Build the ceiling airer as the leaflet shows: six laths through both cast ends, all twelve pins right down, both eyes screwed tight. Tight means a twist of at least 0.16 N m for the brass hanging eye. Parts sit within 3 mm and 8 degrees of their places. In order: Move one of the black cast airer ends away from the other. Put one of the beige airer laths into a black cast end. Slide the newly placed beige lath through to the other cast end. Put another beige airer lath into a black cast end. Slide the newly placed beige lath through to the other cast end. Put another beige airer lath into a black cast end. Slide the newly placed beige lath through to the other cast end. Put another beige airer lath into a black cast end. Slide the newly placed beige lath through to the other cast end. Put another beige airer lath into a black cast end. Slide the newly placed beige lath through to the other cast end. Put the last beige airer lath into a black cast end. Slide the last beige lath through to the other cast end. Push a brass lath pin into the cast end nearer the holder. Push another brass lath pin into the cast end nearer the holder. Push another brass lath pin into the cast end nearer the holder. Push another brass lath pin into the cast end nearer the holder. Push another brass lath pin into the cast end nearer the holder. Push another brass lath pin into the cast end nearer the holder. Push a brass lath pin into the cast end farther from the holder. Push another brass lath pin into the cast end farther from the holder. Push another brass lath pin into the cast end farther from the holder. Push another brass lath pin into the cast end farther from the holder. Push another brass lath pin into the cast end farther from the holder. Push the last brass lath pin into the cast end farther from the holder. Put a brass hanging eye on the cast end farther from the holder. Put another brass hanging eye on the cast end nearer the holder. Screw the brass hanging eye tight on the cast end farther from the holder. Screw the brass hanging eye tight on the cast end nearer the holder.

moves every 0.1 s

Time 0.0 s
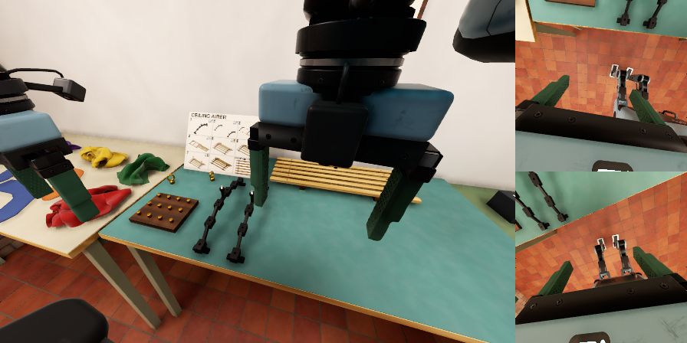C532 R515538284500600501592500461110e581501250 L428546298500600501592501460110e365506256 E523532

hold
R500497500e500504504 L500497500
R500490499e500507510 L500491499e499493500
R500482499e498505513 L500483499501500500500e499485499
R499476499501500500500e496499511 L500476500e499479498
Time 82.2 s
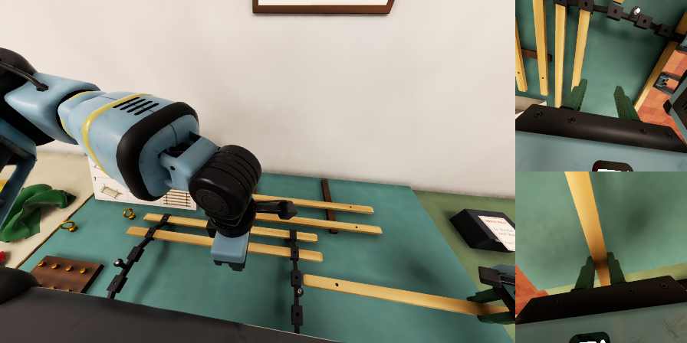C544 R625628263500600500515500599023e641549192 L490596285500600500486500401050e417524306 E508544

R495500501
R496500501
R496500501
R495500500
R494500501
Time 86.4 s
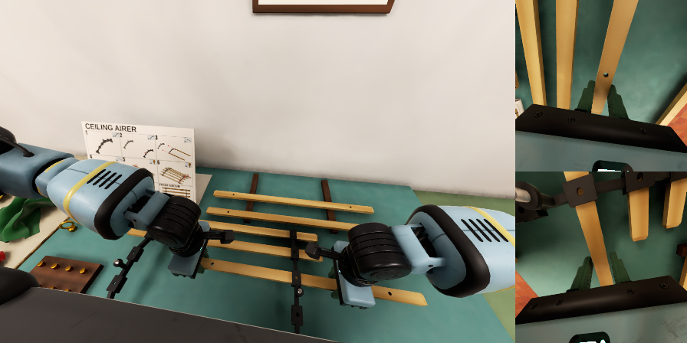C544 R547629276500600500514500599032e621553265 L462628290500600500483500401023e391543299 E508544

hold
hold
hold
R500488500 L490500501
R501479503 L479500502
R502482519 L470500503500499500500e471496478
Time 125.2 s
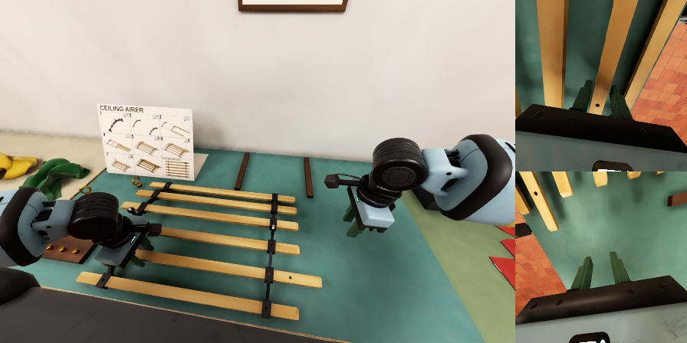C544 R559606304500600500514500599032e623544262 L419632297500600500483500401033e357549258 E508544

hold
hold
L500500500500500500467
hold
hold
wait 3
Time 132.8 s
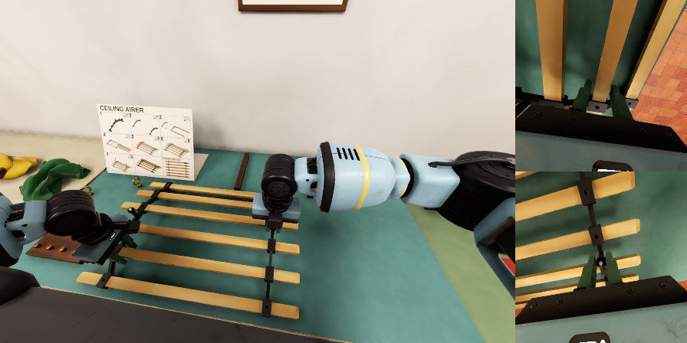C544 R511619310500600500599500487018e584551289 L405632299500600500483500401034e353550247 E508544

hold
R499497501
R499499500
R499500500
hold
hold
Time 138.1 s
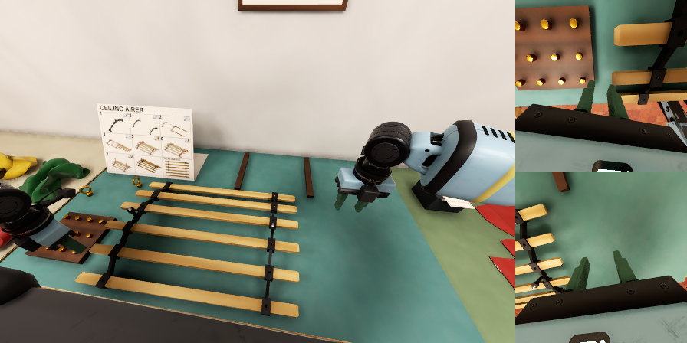C544 R564606318500600500599500487045e620544267 L370626301500600500592500462024e351552228 E508544

L480505502500482500500
L484506501500484500500
L489509500500489500500
L492509500500493500500
L496506500
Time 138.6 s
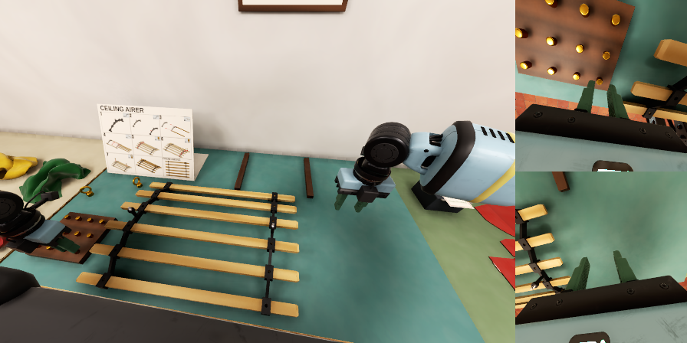C544 R564606318500600500599500487045e620544267 L362630302501600500599499486024e351553228 E508544

hold
hold
hold
L500505501
L500511501
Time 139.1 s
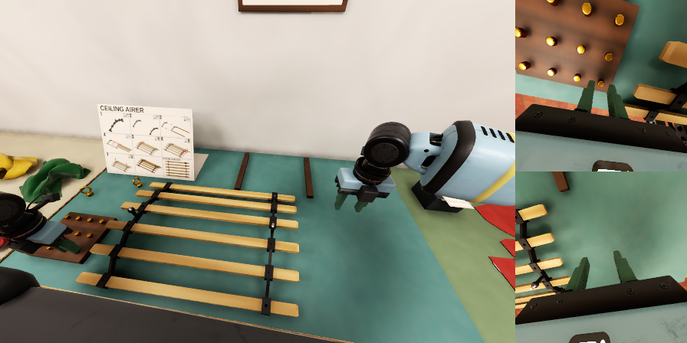C544 R564606318500600500599500487045e620544267 L362632302500600500599500486024e351553228 E508544

L500513501
L500511501
L500506500
hold
L500500500
hold
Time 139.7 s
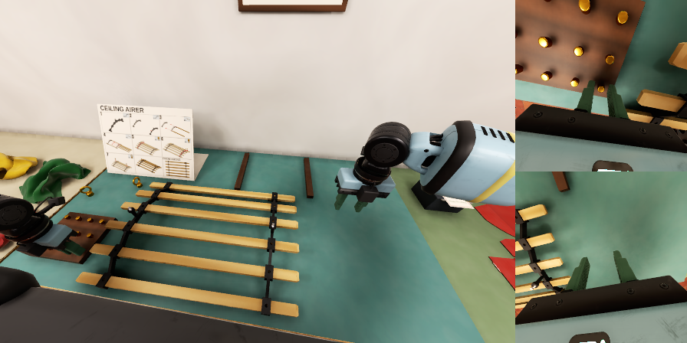C544 R564606318500600500599500487045e620544267 L362636302500600500599500486024e351552230 E508544

L500500500500500500476
hold
hold
hold
hold
hold
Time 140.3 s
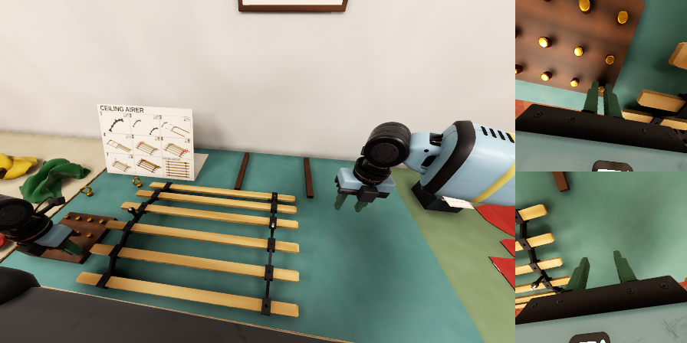C544 R564606318500600500599500487045e620544267 L362636302500600500599500486011e351552230 E508544

L500491500
L501482499
L509477495
L519477490e501505485
L529479483
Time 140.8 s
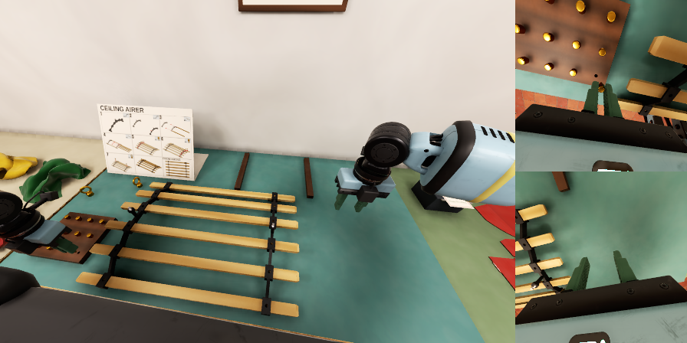C544 R564606318500600500599500487045e620544267 L366627300500600500599500486011e351553225 E508544

L536484479
L541493476499500500500
L543501476e502502491
L539505478
L535508480
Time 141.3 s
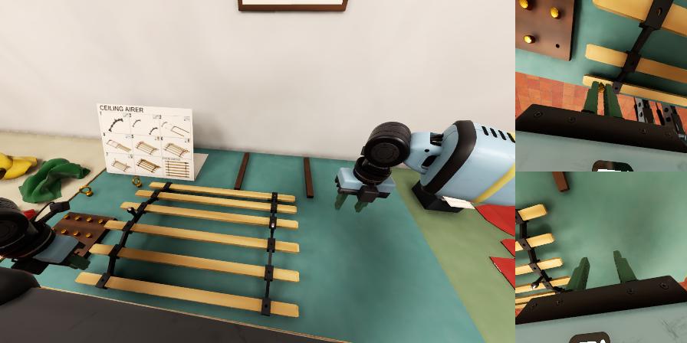C544 R564606318500600500599500487045e620544267 L387623287500600500599500486011e352554219 E508544

L526510485
L518510490
L508507495
hold
L500500500
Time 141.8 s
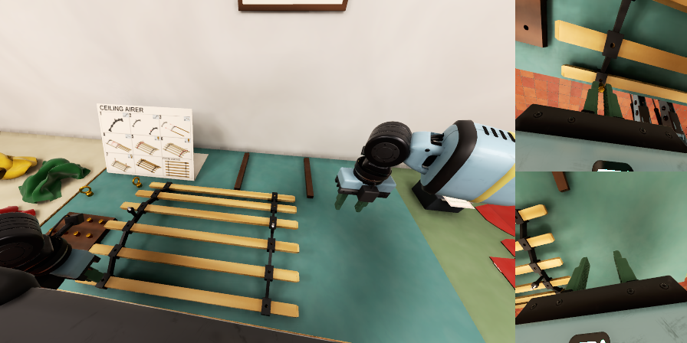C544 R564606318500600500599500487045e620544267 L395627282500600500599500486011e352553221 E508544

hold
L500501500
L500506501
L499512501
L499515501
L499515500
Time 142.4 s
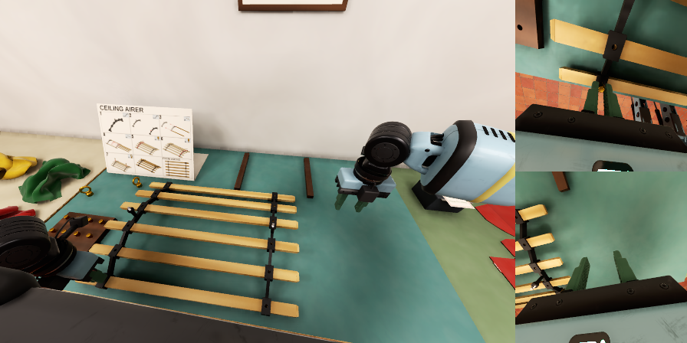C544 R564606318500600500599500487045e620544267 L395632283500600500599500486011e351552223 E508544

L500509500
hold
hold
L500501500500500500513
hold
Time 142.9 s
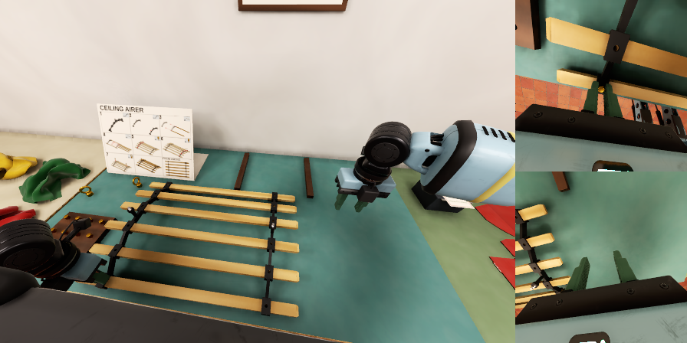C544 R564606318500600500599500487045e620544267 L395634283500600500599500486018e351552224 E508544

L500500500
hold
hold
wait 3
L499491501
L495482505
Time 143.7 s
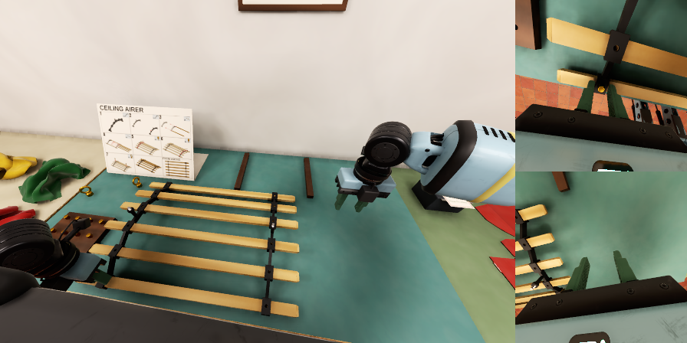C544 R564606318500600500599500487045e620544267 L395632283500600500599500486024e351552223 E508544

L485480515
L475484526
L468489532
L465494535e500500517
L464499535e501500520
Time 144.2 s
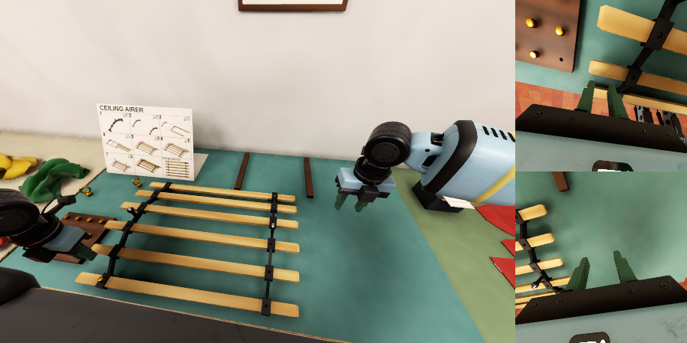C544 R564605318500600500599500487045e620544267 L381625296500600500599500486024e351551227 E508544

L466503534e501499524
L467505533
L470509529
L478511521
L486512513
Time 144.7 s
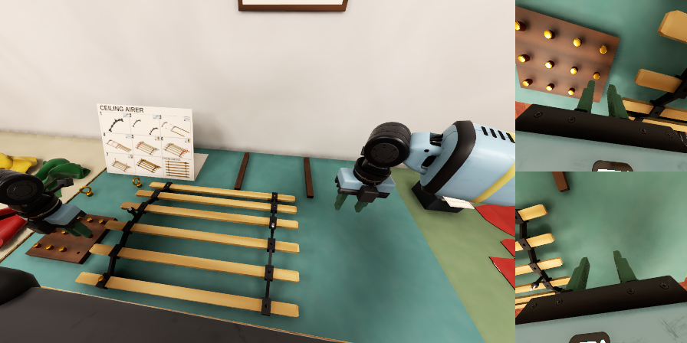C544 R564606318500600500599500487045e620544267 L365628313500600499599500486024e352550240 E508544

L494507506
L498502502
hold
hold
L500506499
L500511499
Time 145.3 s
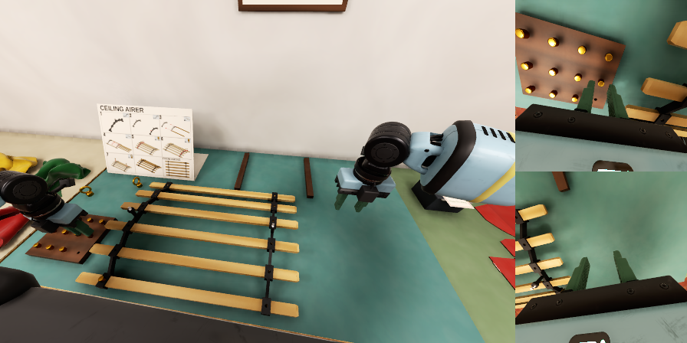C544 R564606318500600500599500487045e620544267 L364631314500600500599500486024e352550242 E508544

L500513500
L500511500
L500507500
hold
hold
hold
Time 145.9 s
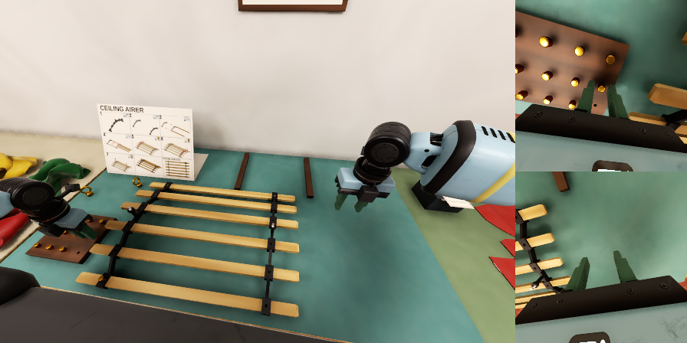C544 R564606318500600500599500487045e620544267 L364636314500600500599500486024e353550244 E508544

L500500500501500500476
hold
L500500500500500500500
hold
hold
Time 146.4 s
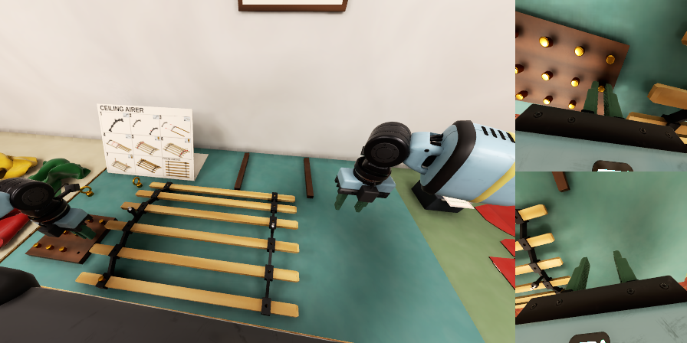C544 R564606318500600500599500487045e620544267 L364636314500600500599500486011e352550243 E508544

hold
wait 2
L500491500
L502482499
L508477496
L517476493
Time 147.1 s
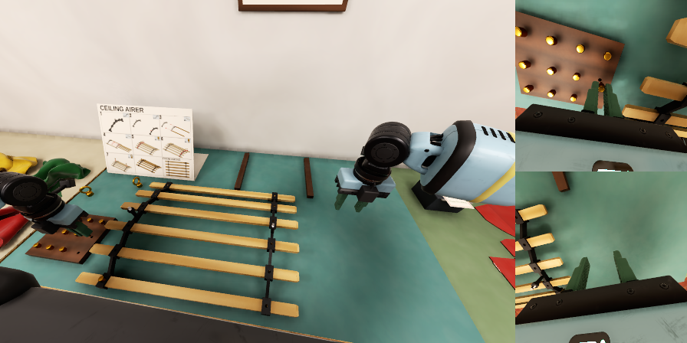C544 R564606318500600500599500487045e620544267 L365629314500600501599500486011e352550241 E508544

L528477488
L536479485
L541485482
L543491481e501502498
L541495482499500499500e501503500
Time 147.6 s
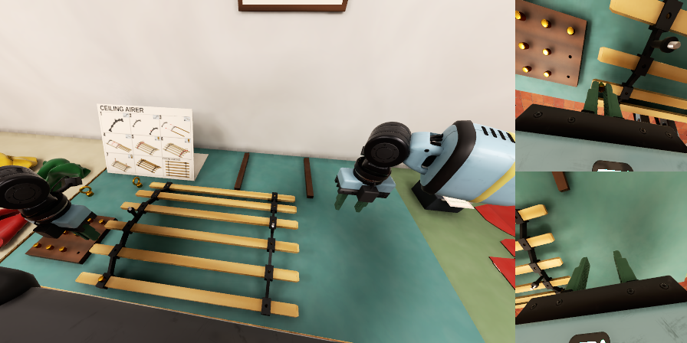C544 R564606318500600500599500487045e620544267 L384620305499600501599501486011e351550236 E508544

L537497485499500499500e501501505
L528501489e501499507
L518506492
L510505495
hold
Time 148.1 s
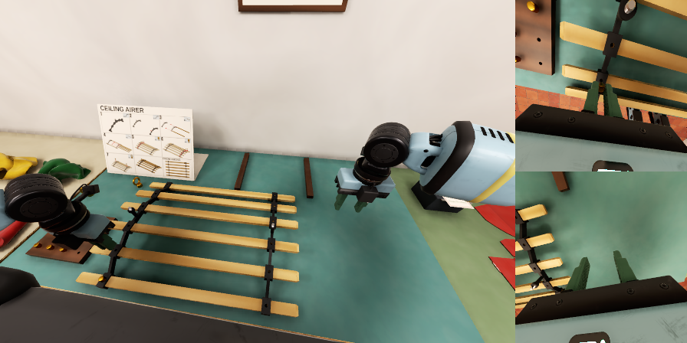C544 R564606318500600500599500487045e620544267 L397621299500600500599500486011e352551238 E508544

hold
hold
hold
L499504501
L499508502
L499511502
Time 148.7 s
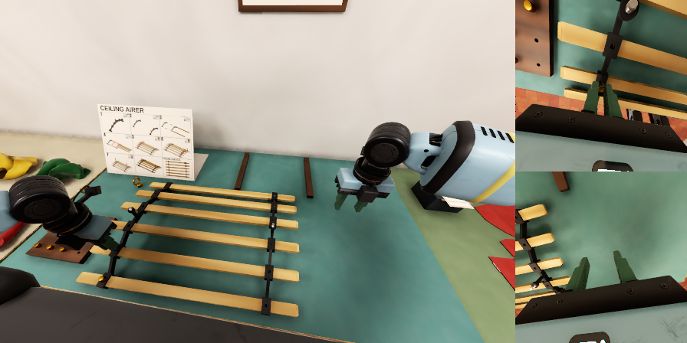C544 R564606318500600500599500487045e620544267 L397623300500600500599500486011e352550239 E508544

L500511501
L500511500
L500510500
L500507501
hold
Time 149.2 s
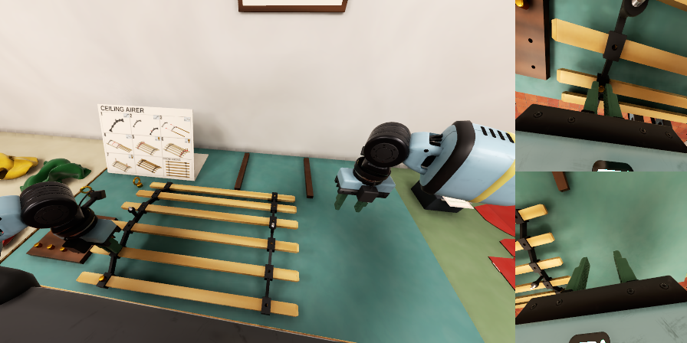C544 R564606319500600500599500487045e619544267 L397627300500600500599500486011e352550241 E508544

hold
hold
L500503501500500500513
L500502501
hold
hold
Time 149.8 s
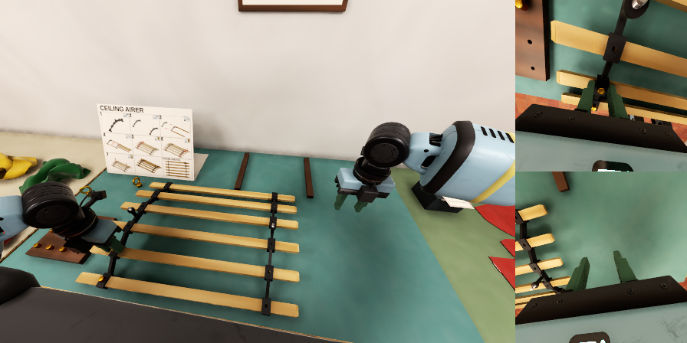C544 R564606318500600500599500487045e620544267 L397627300500600500599500486024e352550241 E508544

hold
hold
hold
L498491501
L494483504
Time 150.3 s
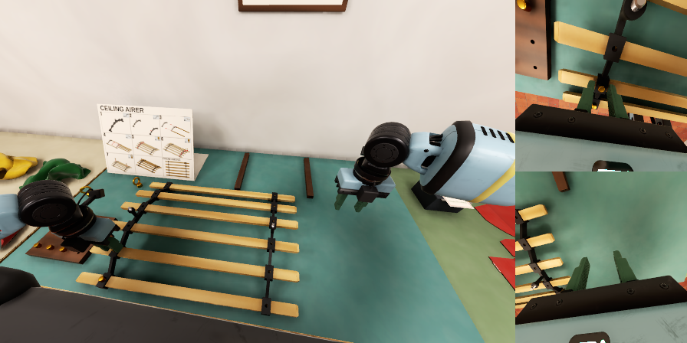C544 R564606318500600500599500487045e620544267 L397625301500600500599500486024e352550240 E508544

L484485513
L473492523
L466497529
L463500531
L462503531
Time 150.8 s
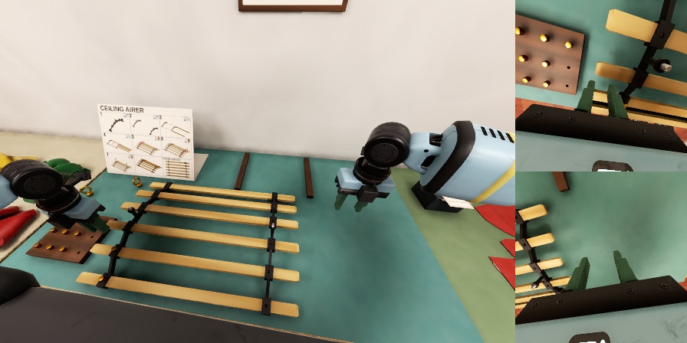C544 R564606318500600500599500487045e620544267 L381622314500600500599500486024e352549243 E508544

L464505530
L467511527501500500500
L472516523
L480518516
L488516510
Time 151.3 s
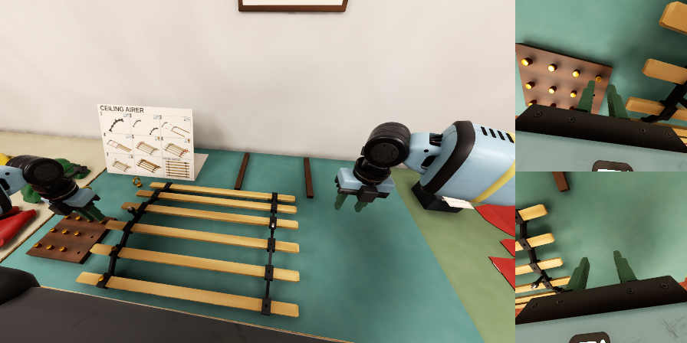C544 R564606318500600500599500487045e620544267 L366629326501600500599499486024e355549253 E508544

L495509504
hold
hold
L500506499
L500512500
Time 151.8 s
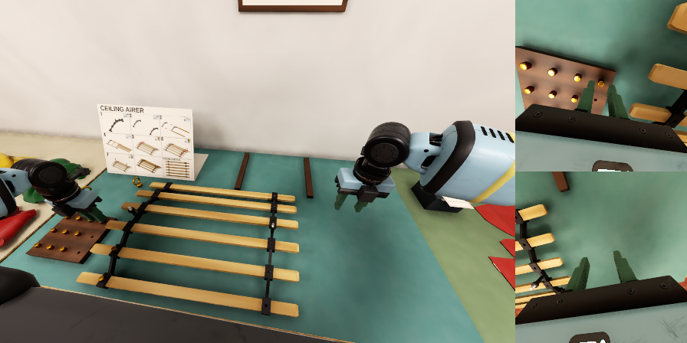C544 R564606318500600500599500487045e620544267 L366632327500600500599500486024e355549255 E508544

L500514500
L500512500
hold
L500502500
hold
L500500500
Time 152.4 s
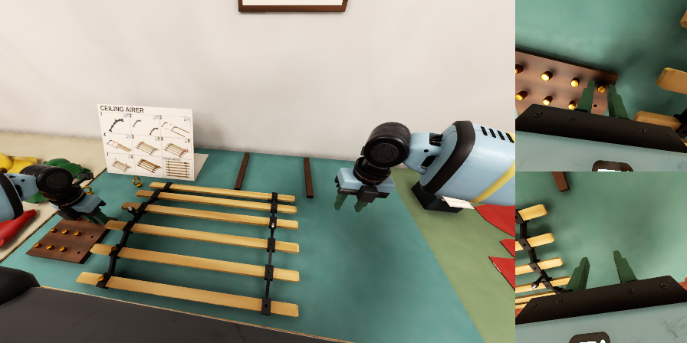C544 R564606318500600500599500487045e620544267 L366636327500600500599500486024e356550256 E508544

L500500500500500500476
hold
hold
hold
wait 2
L500491500
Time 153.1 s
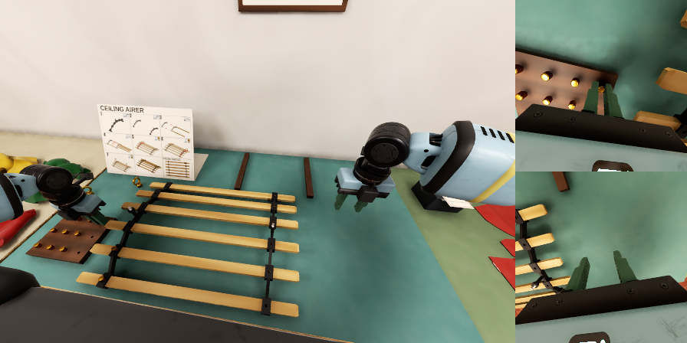C544 R564606318500600500599500487045e620544267 L366636327500600500599500486011e356550256 E508544

L501481500
L508474498
L516472495
L526470493
L534471490
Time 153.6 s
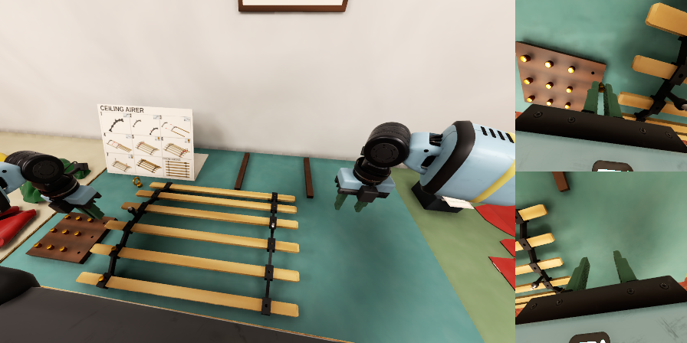C544 R564606318500600500599500487045e620544267 L372623325500600501599500486011e354548251 E508544

L540478488499500500500
L544486487
L544492488
L540496488
L530501491
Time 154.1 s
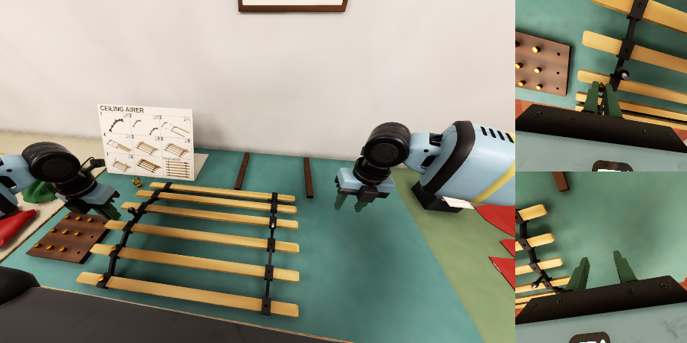C544 R564606318500600500599500487045e620544267 L394615318500600501599500486011e355548252 E508544

L521505494
L510505497e501498505
Le500497502
hold
L500500500
